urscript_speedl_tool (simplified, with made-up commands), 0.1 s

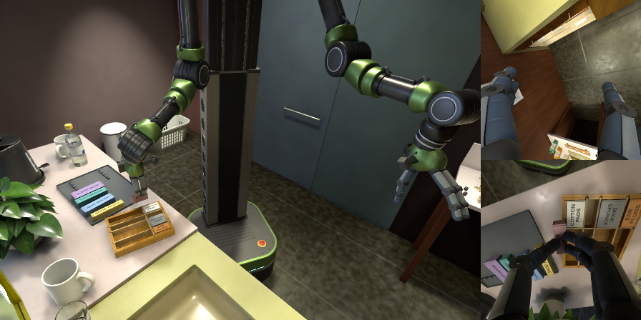R -327 612 714, -2 100 0, 60 1 -80, 4, tips 0 -10 145, 12 12 147, -12 12 147. L 470 406 469, 17 88 -45, -31 48 82, 126, tips 0 75 145, 12 -74 147, -12 -74 147. Base. Camera 711, 3 54 84, 100 -6 0

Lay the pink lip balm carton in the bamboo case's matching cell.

right: speedl(in_tool([0.063, 0.141, 0.032, -0.03, -0.02, 0.16]), a=5)
right: rq_move(255)
right: set_thumb([0.000, 0.000, 0.000])
right: set_index([0.000, 0.000, 0.000])
right: set_middle([0.000, 0.000, 0.000])
left: speedl(in_tool([0.000, 0.000, 0.000, 0.00, 0.00, 0.00]), a=5)
left: rq_move(0)
left: set_thumb([0.000, 0.000, 0.000])
left: set_index([0.000, 0.000, 0.000])
left: set_middle([0.000, 0.000, 0.000])
set_base([0.000, 0.000, 0.00])
